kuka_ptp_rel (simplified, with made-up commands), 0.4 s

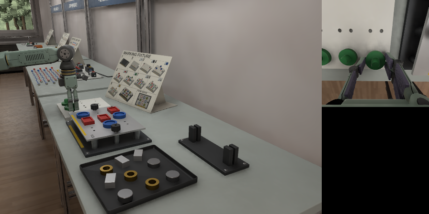R joints -86 103 78 114 74 95 -20, 614 196 917, 0 0 -100, -17 -99 0, 50. Torso joints 614. Base. Camera 179 -1015 1305, 59 74 -31, 78 -63 0

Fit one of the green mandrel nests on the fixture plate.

PTP_REL {A1 5.13, A2 5.67, A3 -5.35, A4 -2.95, A5 -7.04, A6 3.28, A7 -4.76}
GRIP(40.2)
